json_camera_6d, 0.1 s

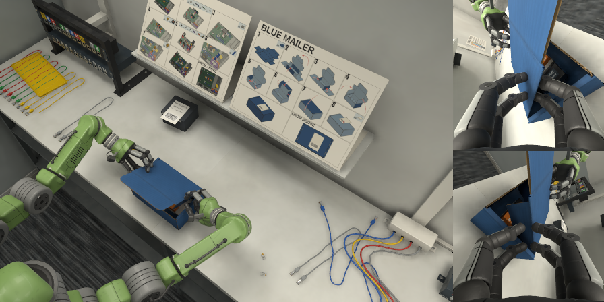R -123 173 1361, -61 -23 76, 5 -97 -26, 9, tips 19 -12 144, 18 13 144, -18 10 143, -18 -10 142. L -287 66 1434, 78 61 13, -59 63 50, 3, tips 18 11 143, 18 -8 142, -18 -6 141, -18 10 143. Base. Camera 2168, 0 -59 -81
{"right": {"position": [-0.123, 0.173, 1.361], "rotation": [-0.792, 0.119, -0.599, 0.049, -0.965, -0.256], "gripper": 0.009, "thumb": [0.019, -0.012, 0.144], "index": [0.018, 0.013, 0.144], "middle": [-0.018, 0.010, 0.143], "ring": [-0.018, -0.010, 0.142]}, "left": {"position": [-0.287, 0.066, 1.434], "rotation": [-0.222, 0.470, -0.854, -0.587, 0.635, 0.502], "gripper": 0.003, "thumb": [0.018, 0.011, 0.143], "index": [0.018, -0.008, 0.142], "middle": [-0.018, -0.006, 0.141], "ring": [-0.018, 0.010, 0.143]}, "base": [0.000, 0.000, 0.000]}

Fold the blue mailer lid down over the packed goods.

{"right": {"position": [-0.104, 0.185, 1.344], "rotation": [-0.811, 0.104, -0.576, 0.038, -0.973, -0.228], "gripper": 0.024, "thumb": [0.019, -0.022, 0.146], "index": [0.018, 0.022, 0.146], "middle": [-0.018, 0.021, 0.146], "ring": [-0.018, -0.020, 0.145]}, "left": {"position": [-0.290, 0.071, 1.436], "rotation": [-0.249, 0.553, -0.795, -0.584, 0.569, 0.579], "gripper": 0.000, "thumb": [0.018, 0.004, 0.140], "index": [0.018, 0.002, 0.138], "middle": [-0.018, 0.001, 0.138], "ring": [-0.018, -0.005, 0.135]}, "base": [0.000, 0.000, 0.000]}
